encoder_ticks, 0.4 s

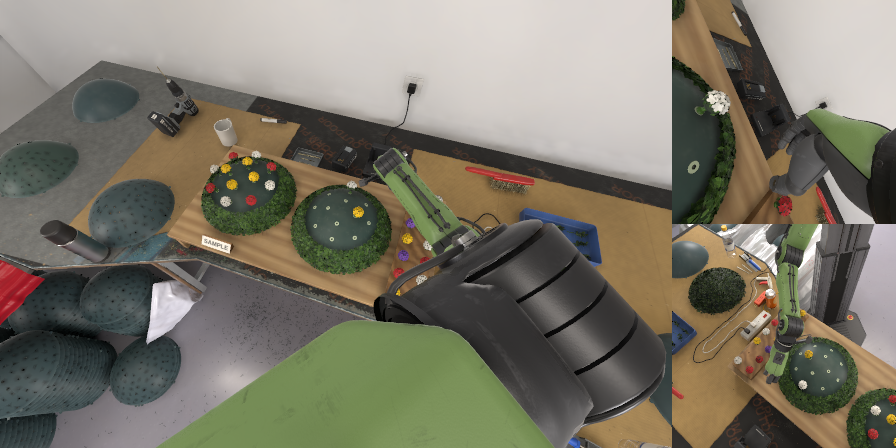R joints 10 32 74 -58 22, 495 -499 232, -16 -30 -94, 89 -45 -1, 42, tips 15 18 124, 24 75 125, 6 75 125, -10 40 66. Torso joints 925. Head -33 60. Camera 106 -37 940, 42 -27 -87, -54 -84 0
2163,2411,2885,1392,2297,42,15,18,124,24,75,125,6,75,125,-10,40,66,925,1674,2730

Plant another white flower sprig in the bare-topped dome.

1963,2543,2893,1671,2422,42,15,18,124,24,75,125,6,76,125,-10,40,66,925,1675,2731
